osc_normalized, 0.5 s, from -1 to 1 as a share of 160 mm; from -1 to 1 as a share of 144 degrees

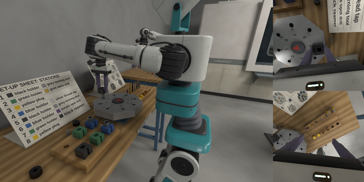R 403 -339 267, 6 5 -100, -62 -78 -8, 128. L 542 -12 147, 0 0 -100, 100 3 0, 46. Base. Camera -45 691 472, 40 -85 -35, -90 -43 2

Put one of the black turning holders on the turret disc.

[0.000, 0.000, 0.000, 0.000, 0.000, 0.000, -1.00, 0.003, -0.003, -0.073, -0.002, -0.002, 0.000, 0.44, 0.000, 0.000, 0.000]
